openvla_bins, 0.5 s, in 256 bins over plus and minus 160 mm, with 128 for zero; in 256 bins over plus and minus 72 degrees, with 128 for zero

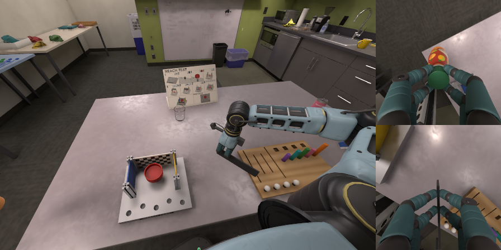R 166 119 597, 0 70 71, 64 -55 54, 0, tips 19 -8 130, 19 7 131, -19 8 130, -19 -7 131. L -613 120 273, 0 71 71, 28 -68 68, 16, tips 19 16 130, 19 -16 130, -19 -13 130, -19 12 130. Base. Camera 1425, 0 -71 -71

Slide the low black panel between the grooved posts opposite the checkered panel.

38 136 93 127 109 108 0 128 128 128 128 128 128 128 128 128 128 128 128 128 128 128 128 128 128 1 128 128 128 128 128 128 128 128 128 128 128 128 128 128 128
